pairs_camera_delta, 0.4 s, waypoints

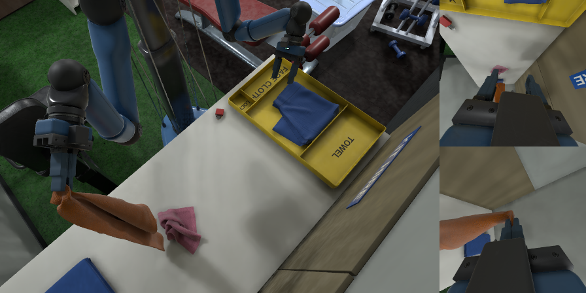R -310 76 533, 2 99 -15, -34 -14 -93, 5. L 240 -262 1035, -17 87 47, 72 43 -54, 60. Base. Camera 1206, -4 -41 -91

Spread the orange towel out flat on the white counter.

R: position x=+0 y=+0 z=+0 rotation rx=-0.2 ry=-0.1 rz=+0.0 grip=-5 | L: position x=+0 y=+0 z=+0 | base forward=+0 left=+0 turn_left=+0.0
